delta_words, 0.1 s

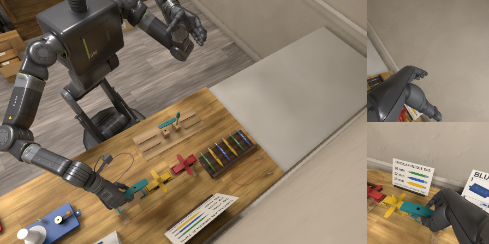R -112 946 223, 39 87 30, 61 0 -79, 11, tips 15 28 124, 15 63 125, 7 45 62, -10 43 56, -22 42 51. L 65 552 664, -13 -1 -99, -99 -4 13, 96, tips 15 12 123, 21 -106 124, 4 -106 125, -13 -107 122, -28 -104 102. Base. Camera 1142, 9 86 50, 99 -10 0

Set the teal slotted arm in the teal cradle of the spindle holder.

R left 17 down 19 near 25 cw 1 close 11t501514496i502487496m500500500r500500500l500500500 L right 0 B500500500
